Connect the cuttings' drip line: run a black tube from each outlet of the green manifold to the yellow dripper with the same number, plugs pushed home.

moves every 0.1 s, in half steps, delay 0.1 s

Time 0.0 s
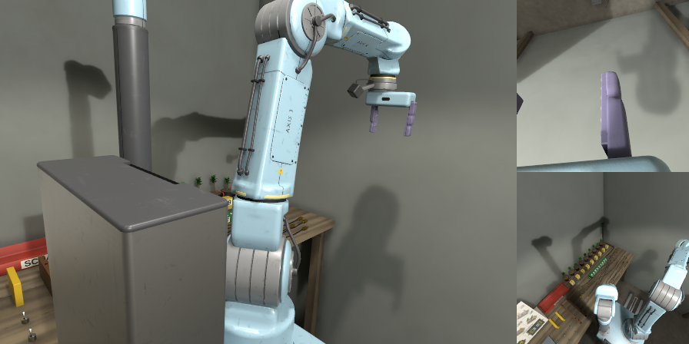C513 R572515446499600500428499569072e511469392

hold
B501500502
B503500507
B505500513
B508500520
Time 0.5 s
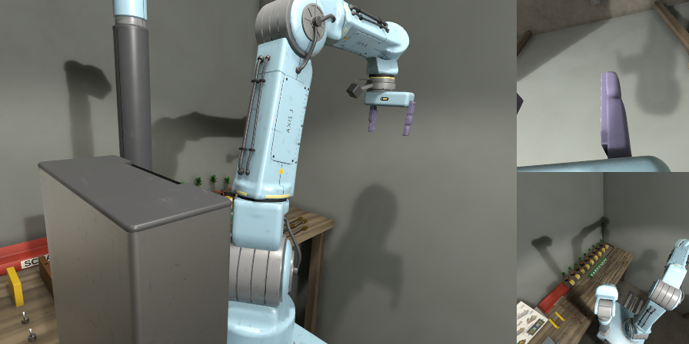C513 R571515448500600500426500568072e512469393

B511500527
B514499535
B517499541
B520499546
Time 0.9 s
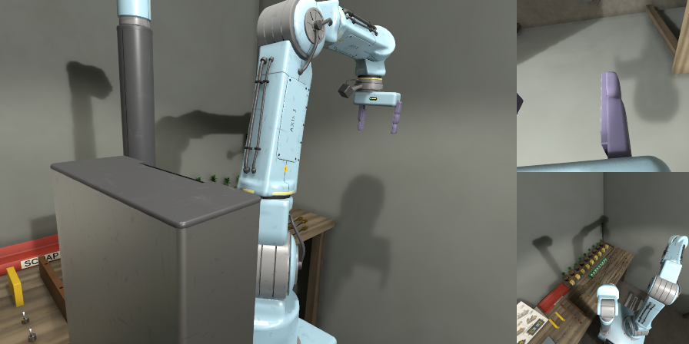C513 R566515460500600500420500560072e512469399

B523497551
B526495557
B529494562
B531493566
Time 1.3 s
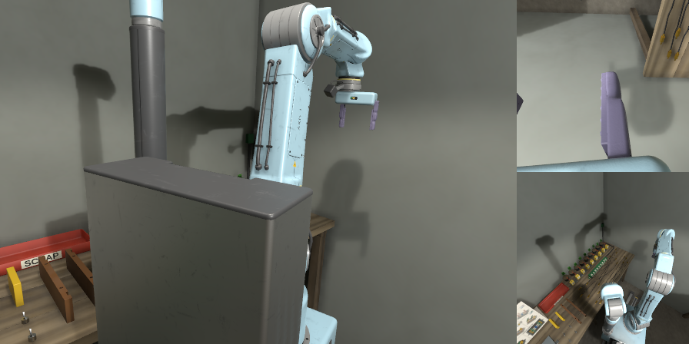C513 R557515478500600500411500546072e514469409

B533490570
B535487574
B537485576
B537482578
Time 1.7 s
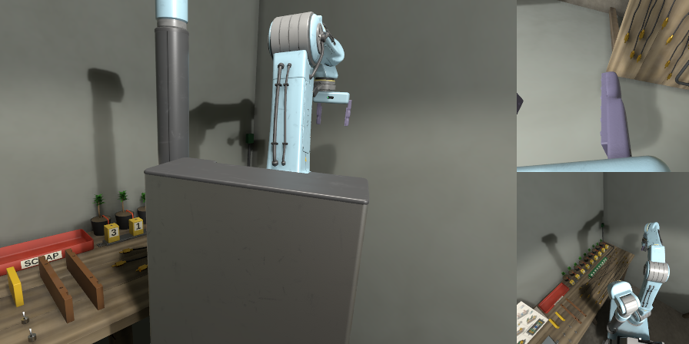C513 R543515500500600500403500524072e517469423

B537478580
B537475582
B537473583
B535471584
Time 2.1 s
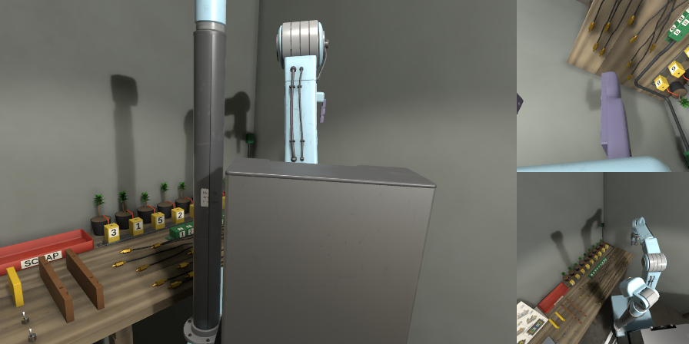C513 R528515517500600500400500500072e522469436

B532468584
B530467582
B527466581
B523466578
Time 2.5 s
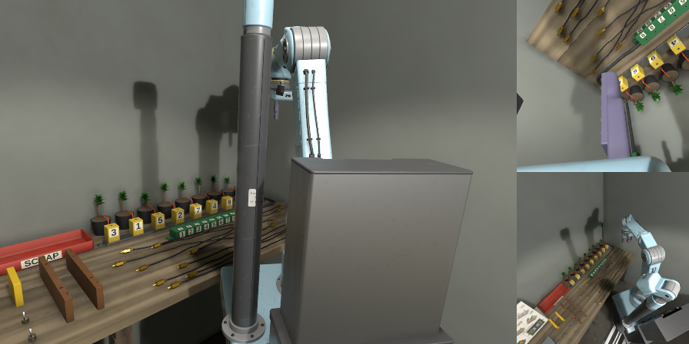C513 R512516527500600500403500474072e527469447

B521467575
B518467572
B514468570
B511470566
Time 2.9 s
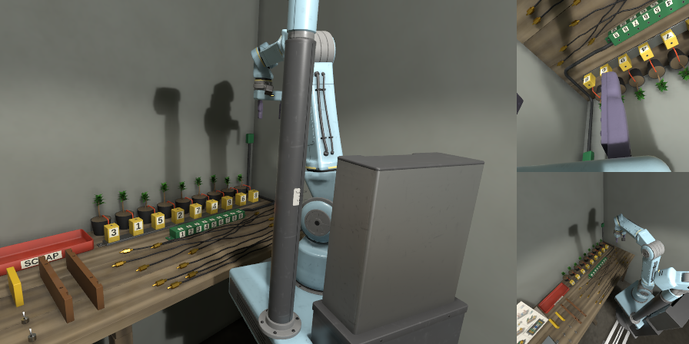C513 R499515529500600500412500453072e531469454

B509473560
B507475556
B505478551
B504480546
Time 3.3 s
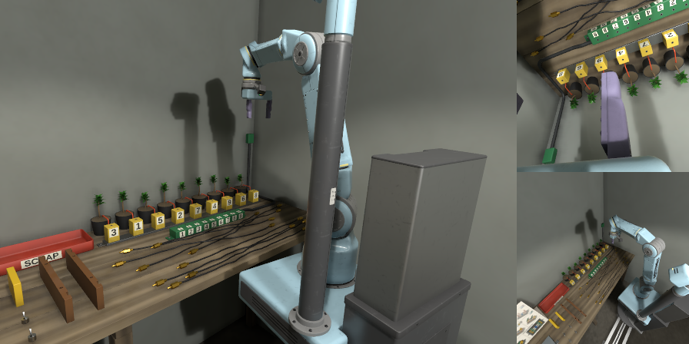C513 R490515526500600500421500439072e535469458

B502483539
B501486533
B501490526
B501493520
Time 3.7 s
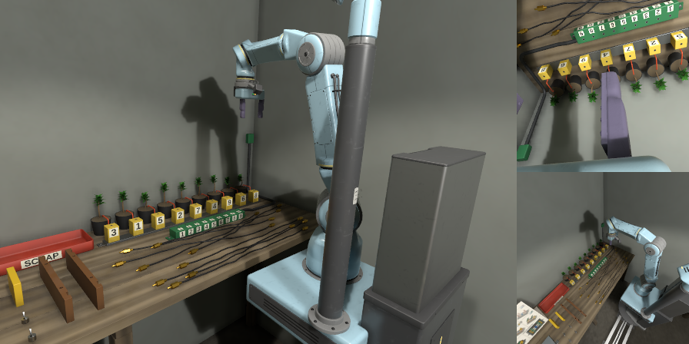C513 R485515523500600500428500431072e537469460

B501495513
hold
hold
hold
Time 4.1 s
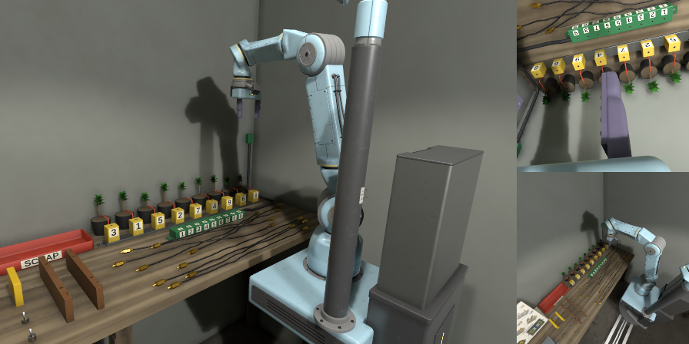C513 R484515522500600500429500429072e537469460

hold
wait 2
R500502500
R500508500e500508500
R500518500e500520500
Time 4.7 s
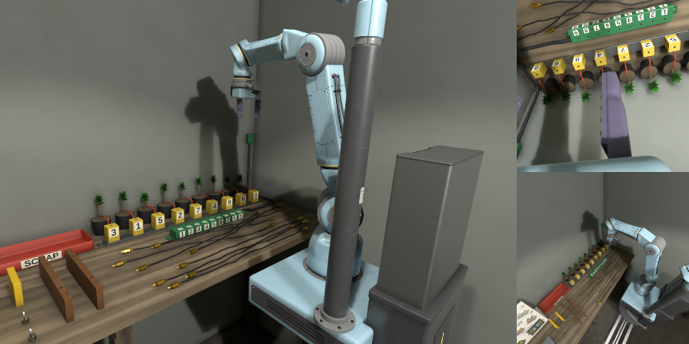C513 R484516522500600500429500429072e537470460

R500528500e500530500
R500538500e500538500
R500548500e500542500
R500554500e500542500
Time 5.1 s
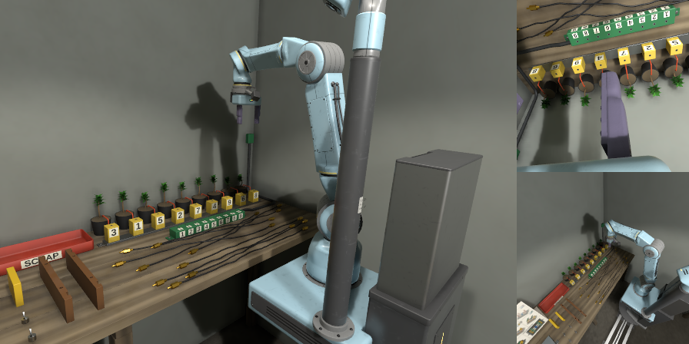C513 R484523522500600500429500429072e537478460

R500548500e500540500
R500540500e500538500
R500536500e500540500
R500538500e500540500
